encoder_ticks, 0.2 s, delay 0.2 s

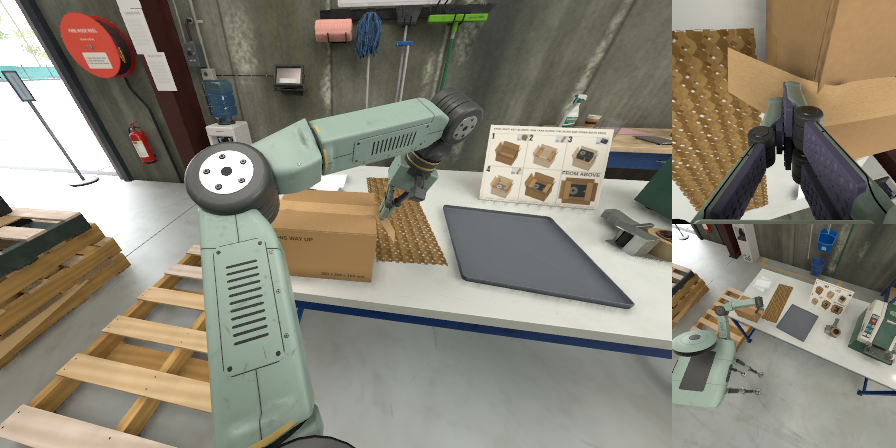R joints -16 122 80 93 78 107 119, 685 -240 161, 32 23 -92, 23 92 31, 0. Torso joints 609. Base. Head -12 35. Camera 242 -19 456, 80 -17 -57, -21 -98 0
1864,3437,2957,3101,2941,3265,3408,0,609,0,0,2048,1912,2446

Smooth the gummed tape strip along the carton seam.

1876,3429,3011,3142,2976,3263,3376,0,609,0,0,2048,1912,2446
